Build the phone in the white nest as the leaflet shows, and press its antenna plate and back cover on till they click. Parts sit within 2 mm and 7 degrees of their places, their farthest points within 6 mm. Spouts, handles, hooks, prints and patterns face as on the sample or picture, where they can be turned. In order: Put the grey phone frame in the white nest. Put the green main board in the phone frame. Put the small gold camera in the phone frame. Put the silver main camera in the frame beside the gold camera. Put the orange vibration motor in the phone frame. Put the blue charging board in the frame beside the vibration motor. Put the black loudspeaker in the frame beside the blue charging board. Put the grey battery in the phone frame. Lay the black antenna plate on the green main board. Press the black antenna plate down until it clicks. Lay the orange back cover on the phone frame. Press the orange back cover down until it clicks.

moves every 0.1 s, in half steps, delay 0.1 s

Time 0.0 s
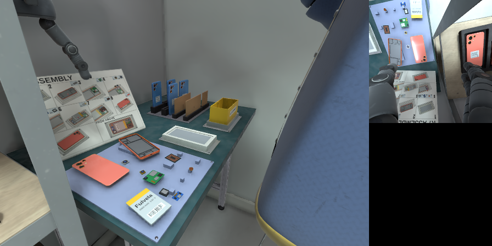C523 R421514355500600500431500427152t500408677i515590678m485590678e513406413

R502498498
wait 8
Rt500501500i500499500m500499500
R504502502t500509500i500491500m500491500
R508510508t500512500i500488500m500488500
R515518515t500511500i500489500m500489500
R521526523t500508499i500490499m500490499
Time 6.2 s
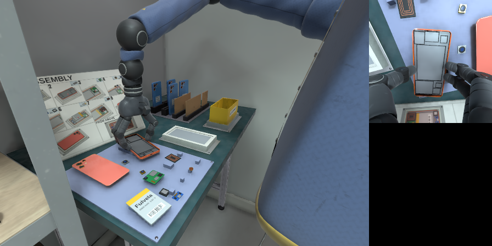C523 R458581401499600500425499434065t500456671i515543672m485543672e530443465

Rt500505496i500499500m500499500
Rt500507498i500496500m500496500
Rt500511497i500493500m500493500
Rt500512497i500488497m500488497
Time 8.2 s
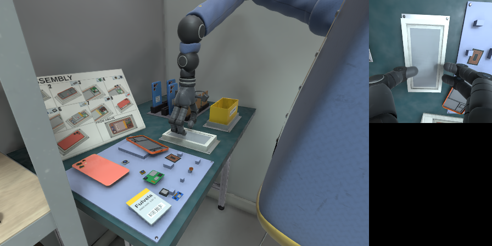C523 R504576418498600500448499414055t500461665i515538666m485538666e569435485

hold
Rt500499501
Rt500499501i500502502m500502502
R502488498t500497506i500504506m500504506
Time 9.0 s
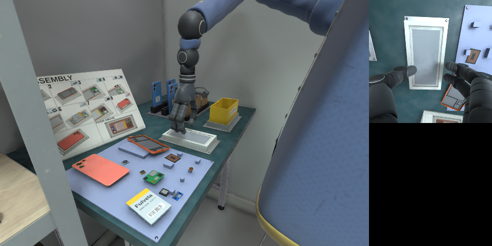C523 R504572418499600500448499414063t500457670i515543672m485543672e571432484

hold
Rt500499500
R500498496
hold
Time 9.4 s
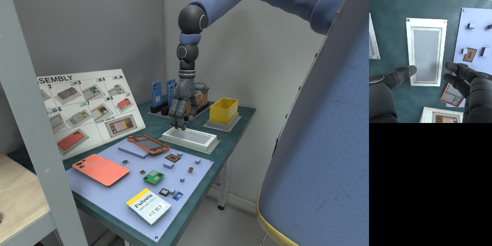C523 R503569418499600500448499414063t500457671i515542672m485542672e572431484

hold
hold
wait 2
R486498495498502500500
R469500490496504500500e486508499
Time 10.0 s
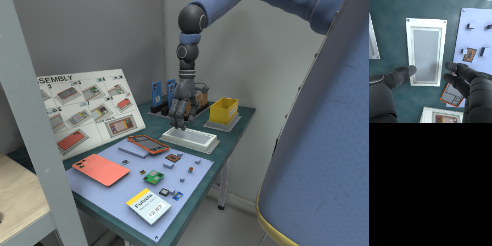C523 R503569418499600499448499414064t500456671i515542672m485542672e572430484

R447502483494508502500e476514497
R429504478490510505500e470522498
R415504475488512507500
R408506473486514507500
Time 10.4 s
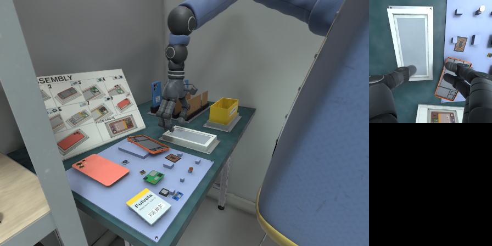C523 R491570415497600494443493418064t500456671i515542672m485542672e567433483

R406506471486516507500
R408508473486516507500e464538500
R425518478488514509500e472538502
R447528483490512509500
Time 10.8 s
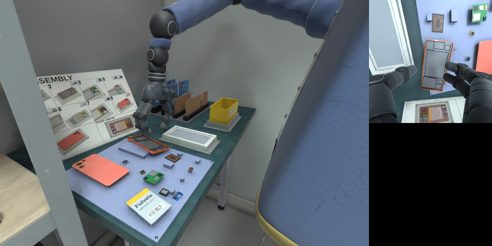C523 R471572409492599485435483426064t500456671i515542672m485542672e557440482

R473530489492506504500
R492524494496502502500
R502512498
hold
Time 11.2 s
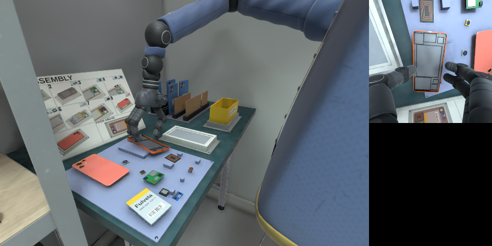C523 R466578408489598481432479429064t500456671i515542672m485542672e554447483

hold
hold
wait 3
R498510496500502500500
R498522496
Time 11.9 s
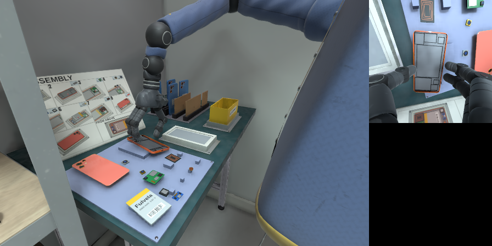C523 R466578408489598481433478429064t500456671i515542672m485542672e554447483

R498524496500502500500
R500516498
R500508498
hold
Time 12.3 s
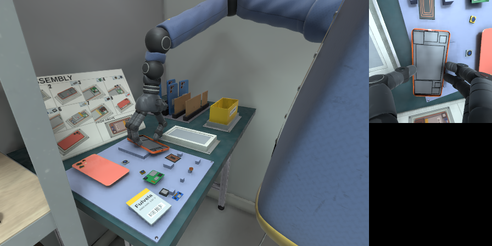C523 R466582408488598481432478430063t500457670i515542672m485542672e553451483

R500504496
Rt500498501
Rt500501499i500496494m500496494
Rt500503496i500499500m500499500
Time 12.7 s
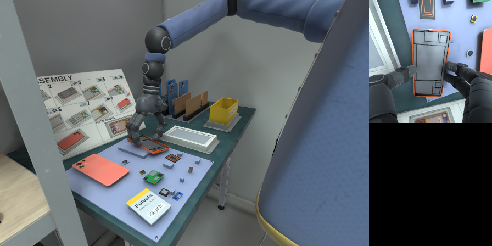C523 R466583408489598482431479430063t500457670i515542672m485542672e553451483

Rt500504499i500498500m500498500
Rt500509498i500494501m500494501
Rt500513499i500489499m500489499
Ri500489498m500489498
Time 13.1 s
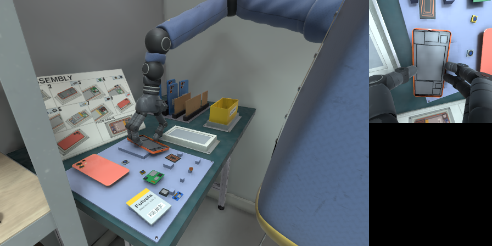C523 R466583408489598481432479430061t500458668i515542671m485542671e553451483

Rt500513497
Ri500489497m500489497
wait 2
R500496496
R500488496500502500500
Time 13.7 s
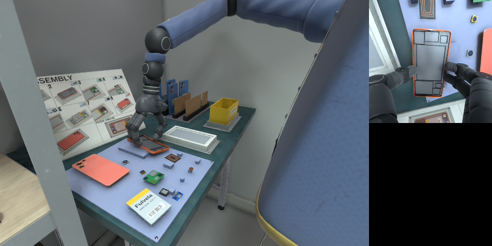C523 R466583408489598482432479430061t500458669i515542672m485542672e553451483

R500480496
R500476496e506484498
R500482498
hold
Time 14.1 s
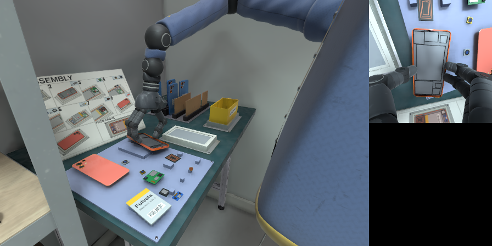C523 R466579408489598482431479431061t500458669i515541671m485541671e553449483

hold
hold
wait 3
R504488498502500498500
R512480501504496498500
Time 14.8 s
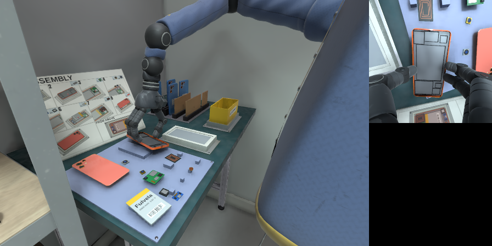C523 R466579408489598482431479431061t500458669i515541671m485541671e553448483

R540482508506492498500
R573490516510486495500
R595494523512484493500e543470510
R606496526514482493500e549464509
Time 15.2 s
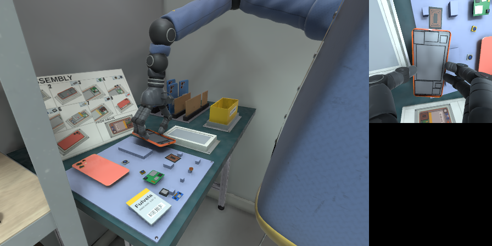C523 R474576410491599485435483426061t500458669i515541671m485541671e558444484

R610498526516482493500
R605498524516482493500
R591500521514484493500
R573504516510486493500e526488505
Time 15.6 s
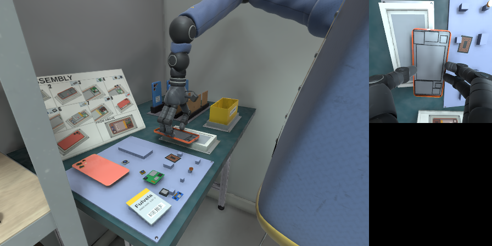C523 R496576416496600495444493417061t500458669i515541671m485541671e568437486

R543508510508492494500
R516510501
hold
hold
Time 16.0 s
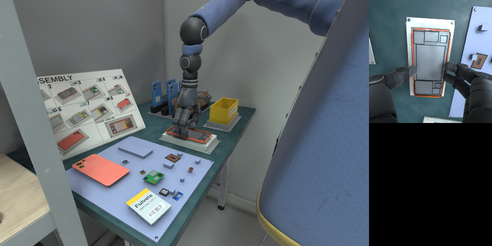C523 R507578419499600500450499414061t500458669i515541671m485541671e571436486

R502496498
R502498498t500512497i500489497m500489497
hold
hold
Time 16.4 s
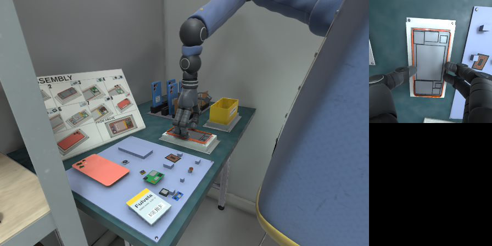C523 R507578419500600500450500414061t500458670i515541671m485541671e570436486

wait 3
R502500498
R502502498
R502504498
R500502498500498502500
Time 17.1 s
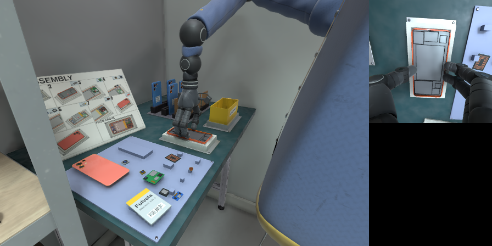C523 R507579419500600500450500414061t500457670i515541671m485541671e570436486

R500500496
R500498496500500500500
hold
hold
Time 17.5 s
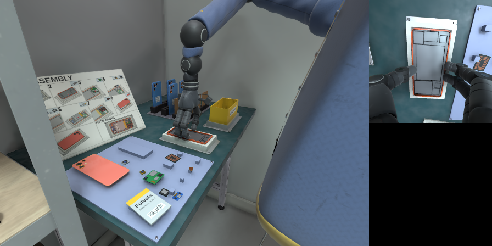C523 R507579419499600500450499413061t500457670i515540671m485540671e570437486

Rt500507499i500495499m500495499
R500496498t500501500i500500501m500500501
R500494498t500498502i500502502m500502502
R500492498t500499503i500502504m500502504
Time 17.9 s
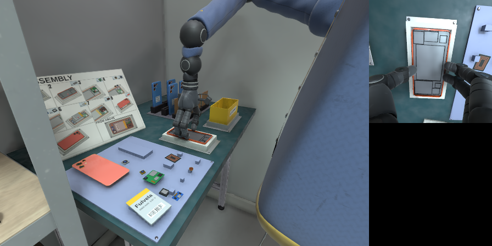C523 R507579420499600500450499413061t500457670i515541671m485541671e570437486

R500492496t500497503i500502503m500502503
R500490496i500501502m500501502
R500490498i500501500m500501500
R500490498i500501500m500501500
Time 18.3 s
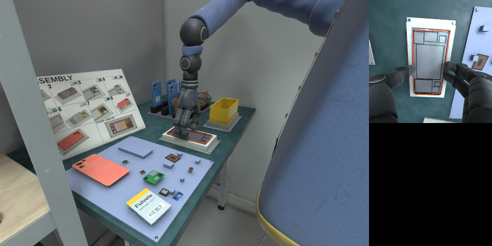C523 R507578419499600499450499413067t500454673i515543675m485543675e571436486

hold
hold
hold
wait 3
R499496490t500506493i500492487m500492487
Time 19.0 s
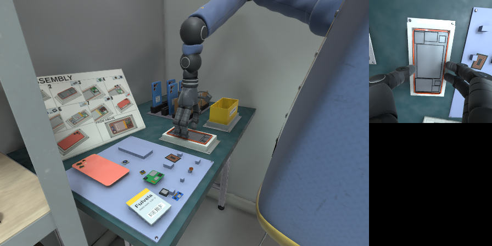C523 R507577419499600499450499413067t500454673i515544675m485544675e571436486

R499498484498500502500t500512487i500488486m500488486
R497498480496500502500t500512487i500489488m500489488
R497498480496500502500t500507495i500502502m500502502
R495498478496500502500t500499504i500502503m500502503
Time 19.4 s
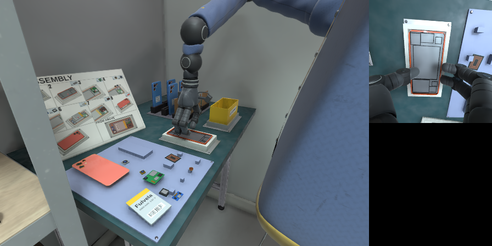C523 R506577417498600498450497413043t500466661i515532661m485532661e571436486

R495500478494500502500t500494503i500498498m500498498
R497506480494500502500t500498496i500497495m500497495
R499510484496500502500t500502494e504514506
R499514486498500502500t500504496i500499499m500499499e500514506
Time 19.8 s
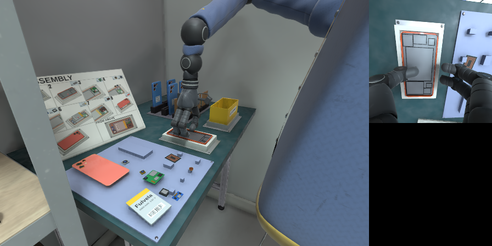C523 R505578413497600494450493414046t500464661i515532661m485532661e571438487

R499514486498500502500t500503499e500518508
R499514488e498518508
R498512492t500499500i500498499m500498499e496514504
R498508494t500501500i500499500m500499500
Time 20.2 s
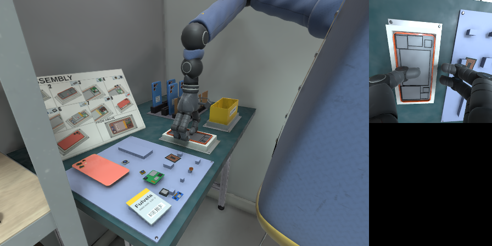C523 R505582411496600493450492414041t500467659i515531660m485531660e569441487

R500506496
R502504498
R502504498
hold
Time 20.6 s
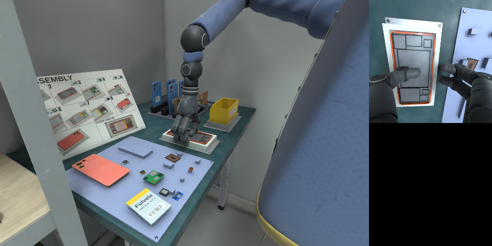C523 R505583411496600493450492414040t500468658i515530660m485530660e568442488

hold
hold
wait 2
R500490496t500497501i500502500m500502500
R500480494498498500500
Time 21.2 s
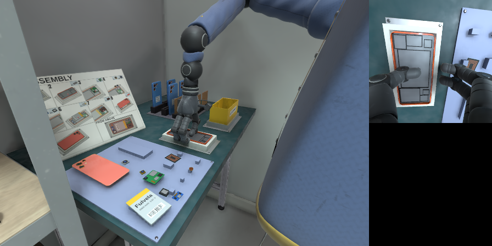C523 R505583411496600494450492414039t500468658i515530660m485530660e568442487

R495470480500482500500
R486468463502466500500e473472479
R475478443502454500500t500501500e442476465
R466490428502446500500t500501500e424484458
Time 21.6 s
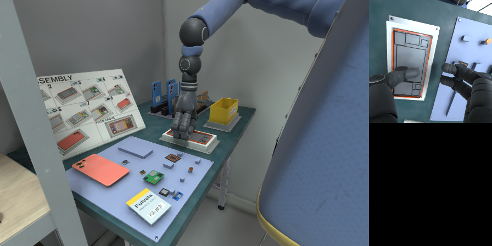C523 R503578406497600493465492407044t500466659i515532660m485532660e566438485

R464498422504440502500e413492453
R466500422504436502500e413492449
R466498422502434502500e417492444
R466498422502434502500e421492440
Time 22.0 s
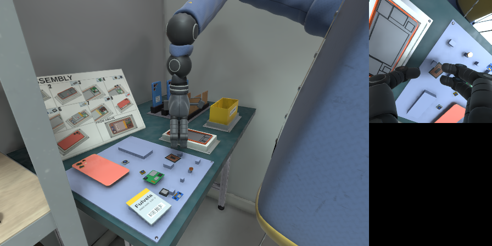C523 R496578390499600495509495401043t500467659i515532660m485532660e547435474

R466498422504434502500e420492436
R464498422504434502500e424492432
R464498420502436502500e428492430
R466500422502438500500
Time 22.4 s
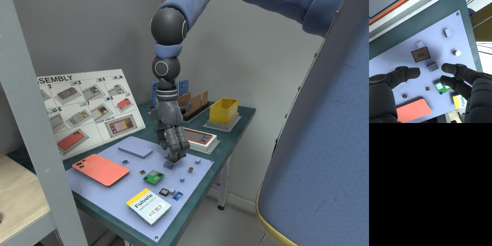C523 R488577374500600498555498416043t500467659i515532660m485532660e529432459

R468500424502444500500
R468502430502450502500
R475512445502462502500
R484522465500476502500
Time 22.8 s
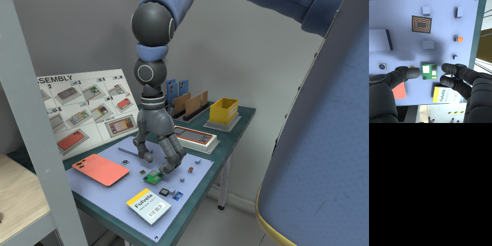C523 R481578360501600500583499444043t500467659i515532660m485532660e516431443

R493522482500490500500e481514485
R498516494
R502506498500500502500
R502502498
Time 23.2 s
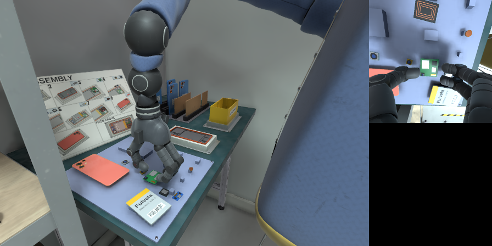C523 R480583356501600500587499450043t500467659i515532660m485532660e510433438

hold
hold
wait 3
R498506500
R496514504
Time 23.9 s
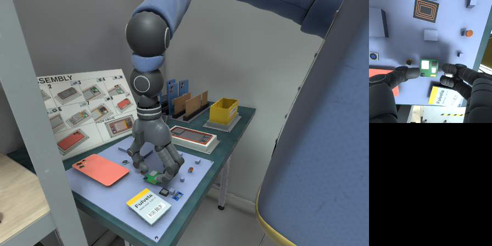C523 R480583357500600500587500450043t500467659i515532660m485532660e510433438

R496516502
R498512500
hold
hold
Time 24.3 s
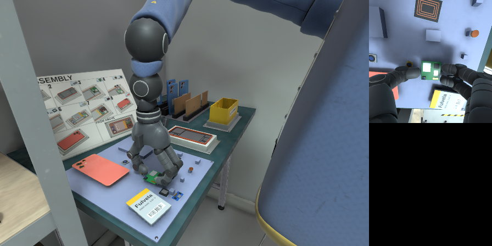C523 R479586358501600500587500450043t500467659i515532660m485532660e509436439

hold
hold
Rt500505500i500496500m500496500
Rt500502499i500499499m500499499
Rt500504499i500497499m500497499
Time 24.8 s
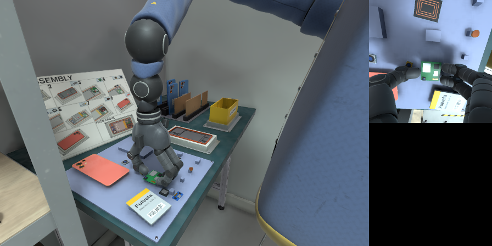C523 R479586357500600500587500450042t500467659i515532660m485532660e509436439

Rt500499500i500499500m500499500
Rt500501500i500498500m500498500
Rt500502499i500498500m500498500
hold
Ri500498499m500498499
hold
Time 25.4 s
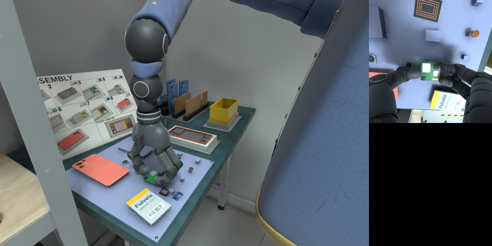C523 R479586357500600500587500450037t500470658i515529660m485529660e509436439

hold
R500490496i500498500m500498500
R500478498
R503462512
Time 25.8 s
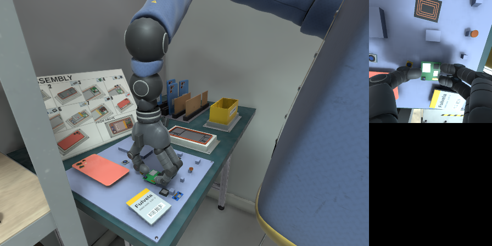C523 R479584358501600500587500450036t500470658i515529660m485529660e510435439

R508454530
R513466559e557472551
R521486585e566484567
R523496601e572494574
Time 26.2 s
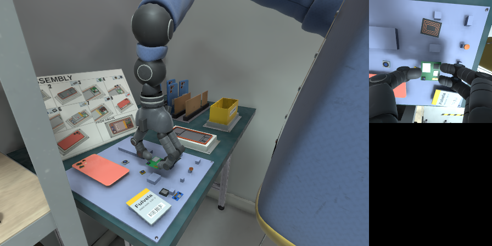C523 R481578367500600500587500450036t500470658i515529660m485529660e517430445

R522498603500502498500e574496572
R521498599e576498568
R523498599e578498564
R523498599e577498560
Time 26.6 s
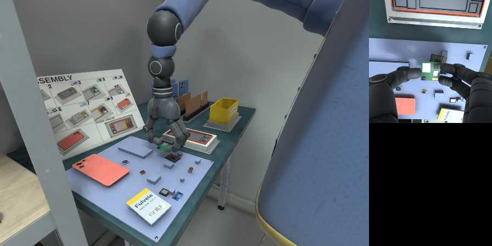C523 R486578389501600499586499450036t500470658i515529660m485529660e533428460

R523496599e577500556
R521496599e579500552
R521498599e579502548
R521498597e576502544
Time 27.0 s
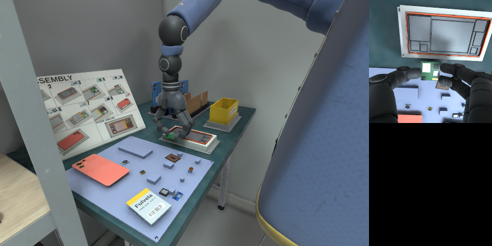C523 R492578413501600499587498450036t500470658i515529660m485529660e554428474

R521498593
R518506573e558530543
R513516549e542552542
R505518524e520546529
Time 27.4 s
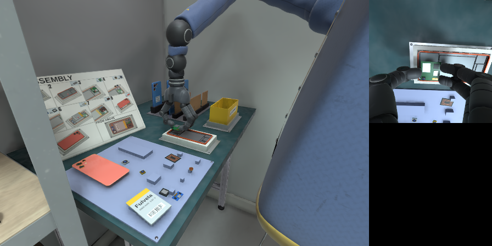C523 R495579428501600499586498450036t500470658i515529660m485529660e565430481

R500514504e501526512
Re494510502
hold
hold
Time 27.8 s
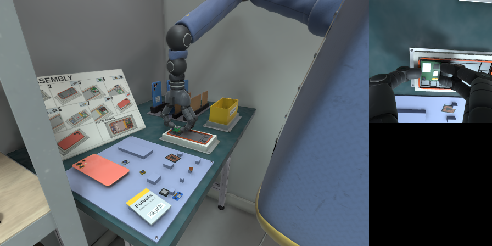C523 R495582430502600499586498450036t500470658i515529660m485529660e567436484

hold
hold
R500498498
hold
hold
